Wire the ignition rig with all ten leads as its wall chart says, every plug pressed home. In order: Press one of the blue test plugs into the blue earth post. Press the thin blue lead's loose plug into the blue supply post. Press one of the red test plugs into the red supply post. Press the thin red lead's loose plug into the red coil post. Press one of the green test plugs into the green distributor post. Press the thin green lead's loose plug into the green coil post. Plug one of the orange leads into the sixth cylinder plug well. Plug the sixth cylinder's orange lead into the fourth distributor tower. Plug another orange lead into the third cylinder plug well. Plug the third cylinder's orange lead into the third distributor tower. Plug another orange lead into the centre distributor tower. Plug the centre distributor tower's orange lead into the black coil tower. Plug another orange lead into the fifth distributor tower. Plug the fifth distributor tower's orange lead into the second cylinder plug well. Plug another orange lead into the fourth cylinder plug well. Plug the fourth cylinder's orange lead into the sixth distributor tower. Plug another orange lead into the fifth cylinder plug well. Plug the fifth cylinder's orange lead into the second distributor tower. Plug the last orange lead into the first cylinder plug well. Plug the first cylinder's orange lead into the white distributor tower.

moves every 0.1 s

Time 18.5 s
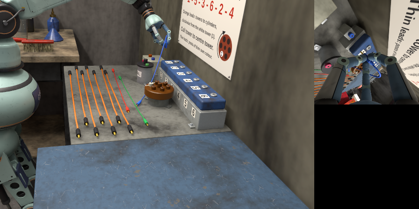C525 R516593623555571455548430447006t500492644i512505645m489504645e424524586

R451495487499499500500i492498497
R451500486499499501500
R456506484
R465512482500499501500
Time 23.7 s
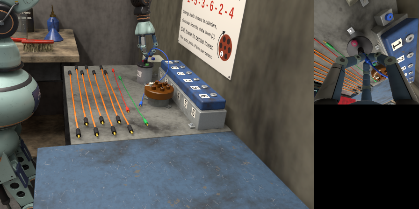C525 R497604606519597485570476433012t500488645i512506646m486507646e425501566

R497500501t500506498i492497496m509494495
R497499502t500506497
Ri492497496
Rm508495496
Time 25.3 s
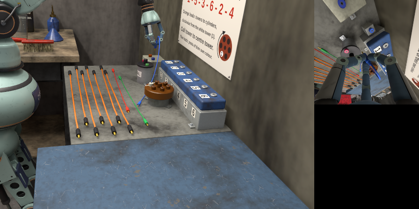C525 R507594619532591475568459438008t500490645i511505645m487505646e426513576

R531530530494499492500
R528528514495499493500t500505498i494497497m507495496
R523524498497499495500
R517515492499499497500
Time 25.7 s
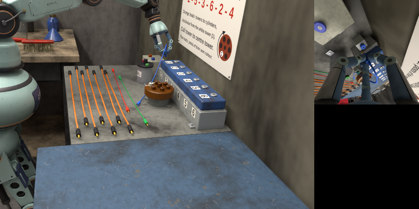C525 R518605626540586469564450442008t500490645i511505645m487505646e432538584

R510509493
R505505497
hold
R500500500
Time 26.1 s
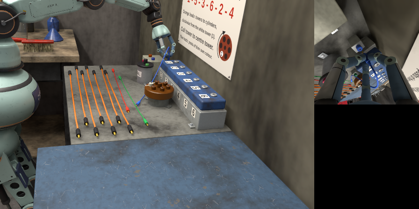C525 R522608624541586469564448443008t500490645i511505645m487505646e433540584

hold
hold
hold
R500503498500495502500
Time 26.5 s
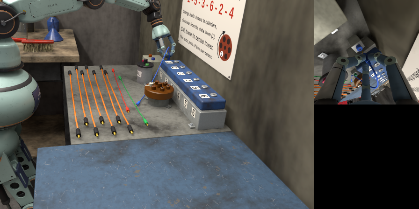C525 R522609624541586469565449444008t500490645i511505645m487505645e433540584

R500506497500491504500
R500506498501493503500
R500507500
R500506500
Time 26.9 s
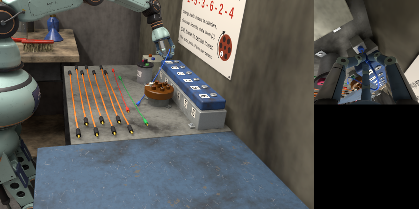C525 R521612623541587474571451449008t500490645i511505645m487505645e434536582

R501505499
R501503499
hold
hold
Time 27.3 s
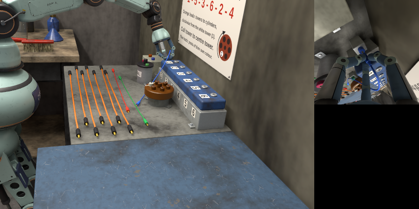C525 R522613623541587474571452449008t500490645i511505645m487505646e434537582

R500501500t500506497i495496497
hold
hold
R500503500t500507496i492495496m510493495
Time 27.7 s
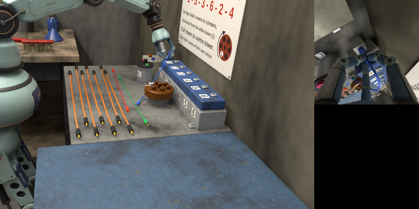C525 R522613623541587474571452449008t500490645i511505645m487505646e434537582

R500506501t500513492i484490490m518489489
R500507501t500517489i479487485m523486484
R501508500
Rm523486483
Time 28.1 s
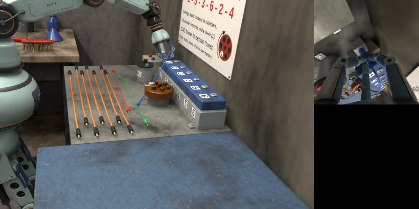C525 R521614623541587474571451449005t500492643i510505645m488504645e434538582

hold
Ri479488485m523487484
hold
hold
R500502500t500508496i489494494m512493493
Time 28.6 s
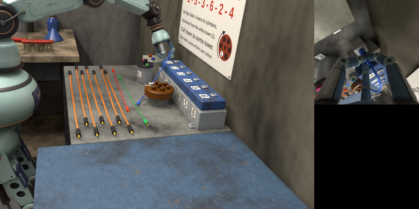C525 R522614623541587474571451449005t500492643i510505644m488504645e434538582

R500500500t500499500i500499500m501500500
R501497500t500498500i502501500m498501500
R501493499t500497500i503502500m497502500
R501491498
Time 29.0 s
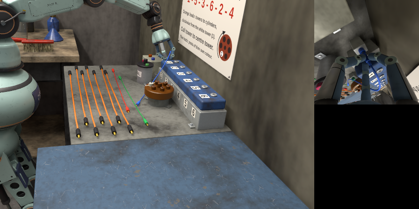C525 R522613623541587473571452449011t500489644i513505645m485505646e434537582

R501490498
R501494499
hold
hold
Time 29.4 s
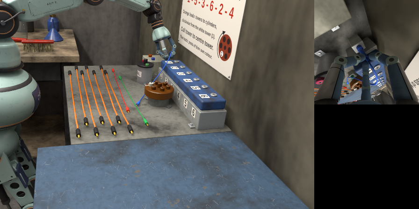C525 R522610622541587474571452449014t500488644i514507645m484506645e434536582

Rt500500502i498500501m503501501
hold
Rt500501502i498500501m504500501
Rt500496501i497499501m504499500
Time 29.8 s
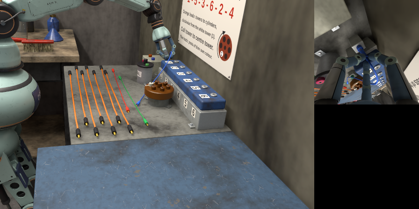C525 R522610622541587474571452449011t500489646i512507646m487507647e434536582

Ri497498501m504498500
Ri496498500m504498500
Ri495497500m504498500
Ri497498500m501500500
Rt500504499i495497497m505497497
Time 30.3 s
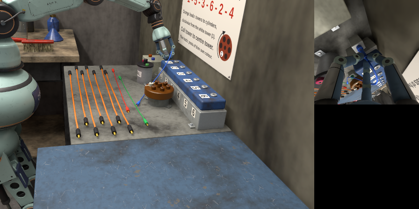C525 R522610622541587474571451449009t500484646i509505648m490505647e434536582

Rt500508497i490494493m510495494
Rt500511495i485492490m515492491
Rt500510495
hold
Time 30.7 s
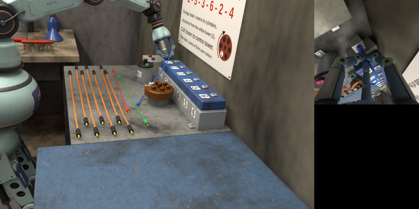C525 R522610622541587474571452449005t500488645i508503646m491504646e434536582

hold
hold
R500503500
R500505501
R500507501
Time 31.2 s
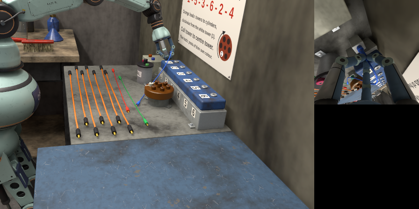C525 R522611623541587474571451449004t500489645i508504646m492504646e434536582

R500509500
R500511500
R501513500
hold
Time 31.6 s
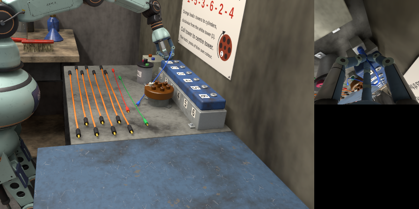C525 R522612623541587474570451449004t500491644i509505647m492506646e434537582

hold
hold
hold
R500511498
R499512497
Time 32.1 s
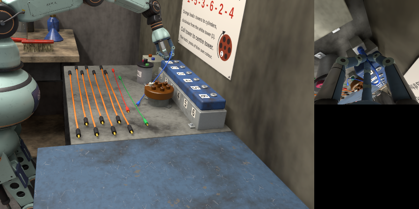C525 R522612623542587474570451449004t500491644i509506647m492507646e434537582

hold
hold
hold
R501506499t500503499i487492493m511491493
R501502499t500498501i495496496m503496497
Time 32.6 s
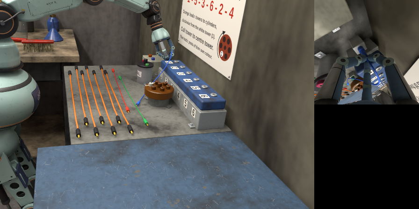C525 R521612623541587474570451449004t500491644i509506646m492507646e434536582

R501502499t500490503i506503500m493502500
Rt500489502i510505500m490505500
Rt500489502i511506501m489505501
Rt500495501i507504501m493503501
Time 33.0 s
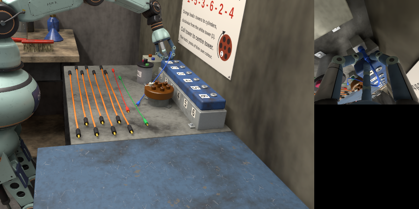C525 R522612622541587473571451449023t500480646i516509646m484510646e434536582

Ri503502500
Rm498501501
Ri499500500
hold
Rm498502501
hold
Rm497502501
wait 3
Rm497502502
Rm496502502
R500499500
R501498500
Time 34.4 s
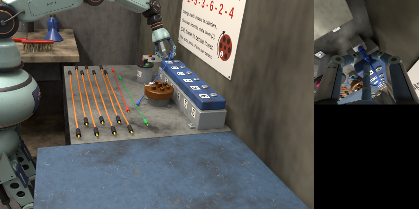C525 R522612623541587473571451449027t500478647i518511647m482510647e434536582

R501498500
R501498500
Rm497503501
Rm498502500
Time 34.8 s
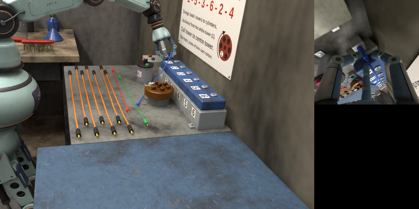C525 R522611623541587473571452449028t500478647i518511647m480511647e434536582

Rt500506500i496497500m505498500
hold
Rt500506500i496497500m506497500
R500500500t500506500i495497500m506497499
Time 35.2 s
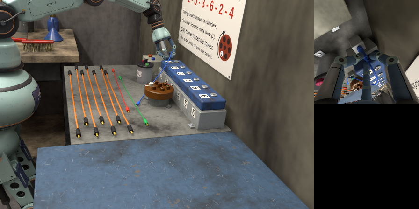C525 R522611623541587473571452449017t500484647i515508647m485508647e434536582

Rt500506500i495497500m506497499
Rt500506500i495497500m506497500
Rt500501499i495497500m505497500
Ri495497500m503498500
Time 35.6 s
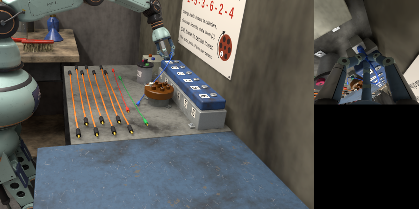C525 R522611623541587474571452449008t500487648i510505647m490506648e434536582

Rt500504498i498499498m503498498
Rt500509497i493497496m507496496
Rt500512496i490495493m511494493
hold
hold
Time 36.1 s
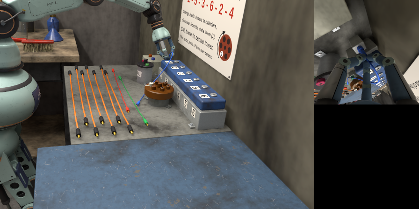C525 R522611623541587474571452449005t500490647i509505647m491505647e434536582

hold
R500502500t500511494i488493493m513492492
R499504500t500512494i487493492m514492491
R499506501t500512494i486492492m515491491
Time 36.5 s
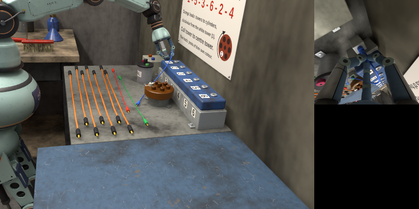C525 R522612623541587474571452449004t500492646i509505646m491506647e434536582

R499508501i486492491
R499509500
R500511500
hold
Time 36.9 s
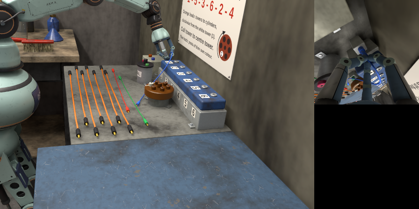C525 R521612623541587474570451449003t500494645i509507646m491508647e434536582

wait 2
R501506499t500506496i488491492m513490492
R501502499t500500498i494495496m506494495
R501502500t500488501i506502500m494501499
R500502500t500486501i509504500m490504500
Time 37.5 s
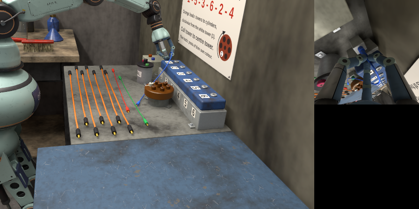C525 R522612623541587473571451449006t500491645i510506646m490507646e434536582

Rt500486501i510505500m490504500
Rt500493501i507504501m493503501
Rt500498500i503501500m498501500
hold
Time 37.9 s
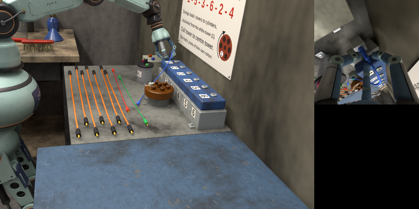C525 R521612623541587474571452449027t500478646i519510646m481511646e434536582

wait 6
R501499500
R501498499
R501497499
R501497499
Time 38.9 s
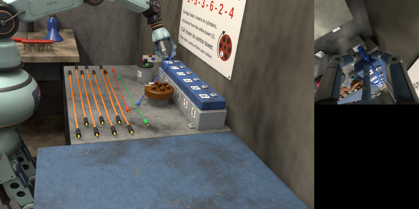C525 R522612623541587474571452449027t500478646i519510646m481511646e434536582

R501498499
hold
hold
Rt500504500i497498500m504498500
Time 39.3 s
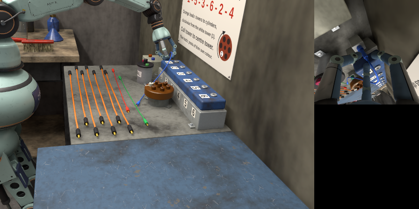C525 R522611622541587474571452449027t500478646i519510646m481511646e434536582

hold
Rt500504500i497498500m504498500
Rt500504500i496498500m504498500
Rt500504500m504498500
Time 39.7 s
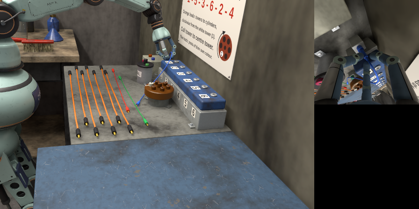C525 R522611622541587474571452449017t500484646i515508646m486508647e434536582

Rt500504500i496498500m504498500
Rt500504500i496498500m504498500
Rt500504500i496498500m504497500
Rt500505500i496498500m504497500
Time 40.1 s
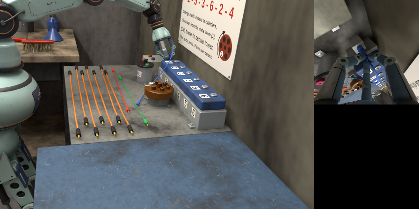C525 R522611622541587474571452449008t500488647i511506646m490506647e434536582

Rt500499500i496498500m504497500
Rt500501499i499500499m502499499
Rt500506497i494496497m508496496
Rt500511495i489494493m512493492
Rt500513494i486492491m515491490
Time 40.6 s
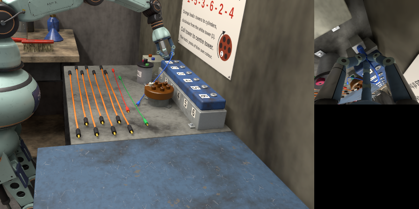C525 R522611622541587474571452449005t500490646i509505646m492505647e434536582

hold
Ri486493492
hold
hold
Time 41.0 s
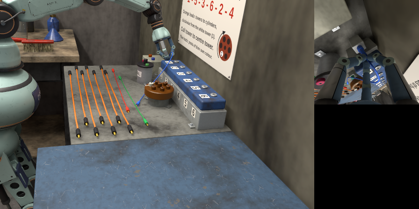C525 R522611623541588474571452449004t500491646i509505646m492504646e434536582

R500503501
R499505501
R499507501
R499510501
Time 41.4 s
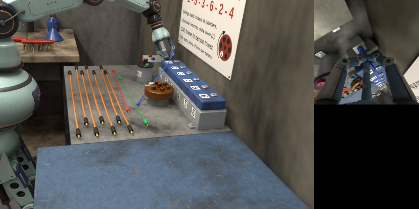C525 R522612623541587474571451449003t500492645i509506646m492505647e434536582

R500512501
R500513500
R500513500
hold
hold
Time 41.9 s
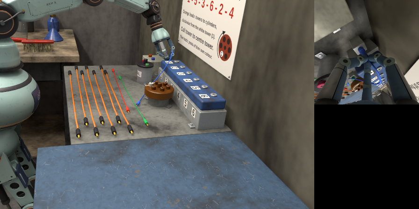C525 R521612623542587474570451449003t500495644i509508646m492508646e434537582

R500512500
R499512500
hold
hold
hold
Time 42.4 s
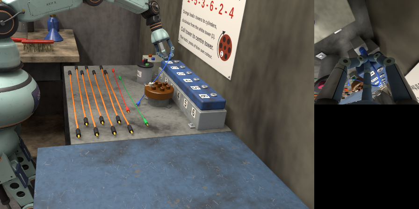C525 R521613623541587474570451449003t500495644i509507646m492507646e433537582

R501509499
hold
hold
R501505499t500504498i488491493m512491493
R501502499t500498500i495495497m505495497
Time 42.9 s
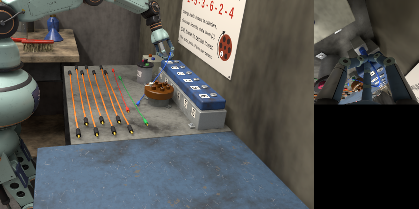C525 R521613623541587474570451449003t500494644i509507646m492507646e433536582

R501502499t500488502i506502500m493502500
Rt500486501i509505500m490505500
R500503500t500486502i510505501m489505501
Rt500494501m493504501
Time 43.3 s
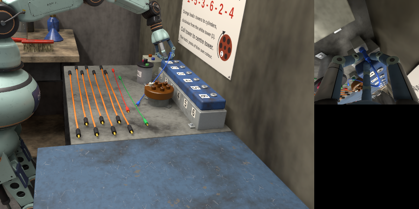C525 R521613623541587473571451449023t500480646i517510646m484510646e434537582

Ri502501500m497501500
hold
Ri499500500
hold
Rm499501501
hold
R499500500t500503500i497498500m502499501
R495497503499499501500t500505498i496497498m504498498
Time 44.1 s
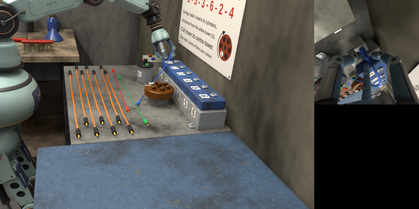C525 R521613623541587473571452449025t500480647i517510647m482510647e434536582

R490494506498497502500t500508497i491495496m509495496
R482490508496494504500t500511495i487492493m513492493
R475487509494491505500t500498501i502502501m497501501
R472486506493488507500i506503503m495503503
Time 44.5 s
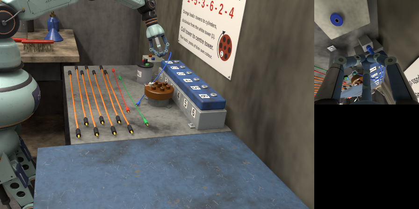C525 R512608627538588472579453461010t500486645i510506643m489506643e430531584

R470487502492486508500
R471489498491486509500t500498501m497502502
R473492494491486509500i501501501
R475495490491486509500
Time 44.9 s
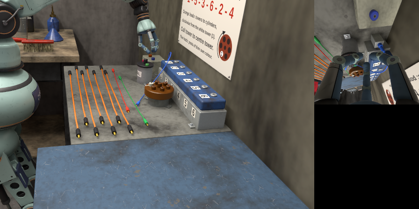C525 R500604625534589468591460485021t500482646i516509646m484509646e425520584

R477497487491486509500
R479498485491486509500
R481498484491486509500
R483499483491486509500
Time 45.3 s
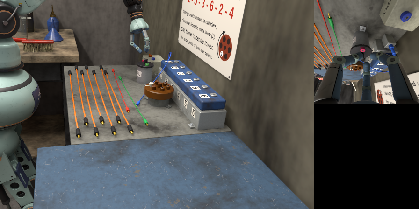C525 R491603619529588463596473511021t500482646i516509647m484509646e421512581

R484499481490485510500
R486499480491486509500
R488500479491486509500
R489500478491486509500
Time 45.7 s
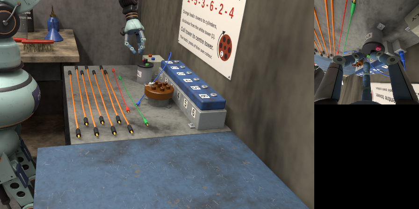C525 R485603611527587458594487532021t500482646i516509647m484509646e419506578

R490499478491486509500
R491500477491486509500
R492500476491485509500
R493500476491486508500
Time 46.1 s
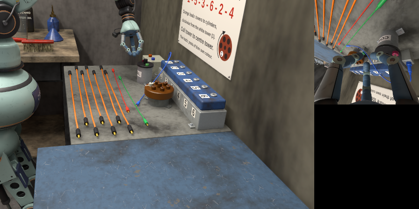C525 R480602599525584452583507555021t500482646i516509647m484509646e417501575

R494500475491486508500
R495501474491486509500
R496501475491486509500
R496502476490486509500
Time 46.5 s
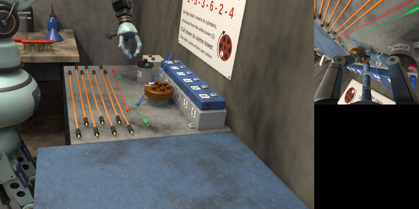C525 R478603589525581447569523568021t500482646i516509647m484509646e416497571

R498502476490486508500
R499502476491486508500
R500503475491485509500
R502504476491485509500
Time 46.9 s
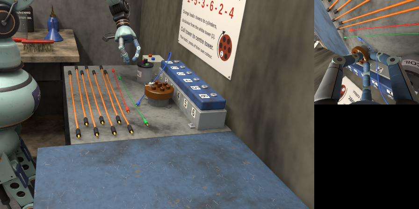C525 R478604577528576442546543578021t500482646i516509647m484509646e416495568

R503505477491486509500
R505506477491486508500
R507507478491486508500
R508507478491486508500
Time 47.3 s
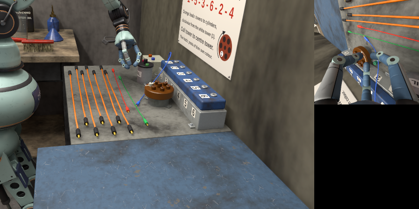C525 R480606567531572438522558578021t500482646i516509647m484509646e418495566

R510509479491485509500
R511511480491485509500
R512513479491486508500
R512516480491486508500
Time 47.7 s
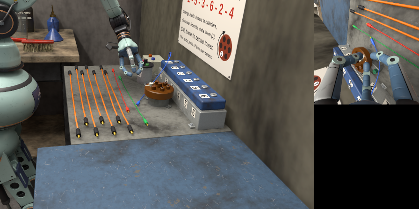C525 R485611557535568436496569572021t500482646i516509647m484509646e422498564

R512519482491485508500
R511526483491485508500
R509530484492486508500
R507529488493488507500
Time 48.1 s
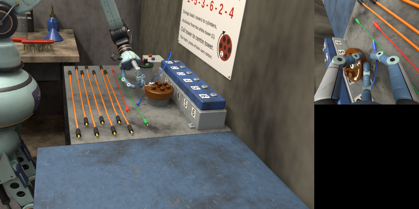C525 R489621551540565436475575561021t500482646i516509647m484509646e429505564

R505526492495491505500
R503520496497494503500
R502513498498497502500
R501505499
